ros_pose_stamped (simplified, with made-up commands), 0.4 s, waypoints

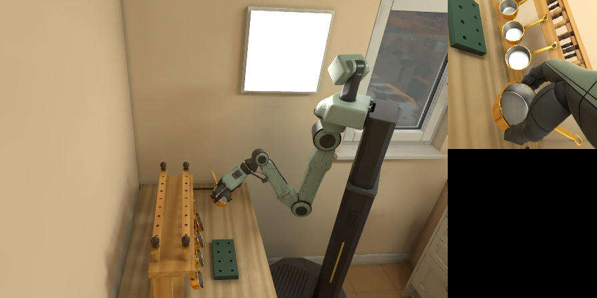R 468 203 145, 47 -1 -88, 28 95 14, 87, tips 20 5 149, 31 111 150, 8 111 150, -14 52 67. Base. Camera -58 1352 1147, 36 -78 -51, -89 -45 5
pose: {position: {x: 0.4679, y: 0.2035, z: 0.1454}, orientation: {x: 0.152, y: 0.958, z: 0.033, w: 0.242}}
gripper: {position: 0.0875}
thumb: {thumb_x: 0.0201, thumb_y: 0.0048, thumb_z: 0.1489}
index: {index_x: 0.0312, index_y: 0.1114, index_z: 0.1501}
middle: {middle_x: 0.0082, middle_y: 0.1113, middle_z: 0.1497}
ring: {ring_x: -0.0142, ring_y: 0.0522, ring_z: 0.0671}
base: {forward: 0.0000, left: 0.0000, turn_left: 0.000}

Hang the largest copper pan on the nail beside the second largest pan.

pose: {position: {x: 0.4667, y: 0.2069, z: 0.1424}, orientation: {x: -0.042, y: 0.935, z: 0.036, w: 0.350}}
gripper: {position: 0.0737}
thumb: {thumb_x: 0.0218, thumb_y: 0.0422, thumb_z: 0.1456}
index: {index_x: 0.0298, index_y: 0.0927, index_z: 0.1504}
middle: {middle_x: 0.0080, middle_y: 0.0915, middle_z: 0.1477}
ring: {ring_x: -0.0143, ring_y: 0.0523, ring_z: 0.0671}
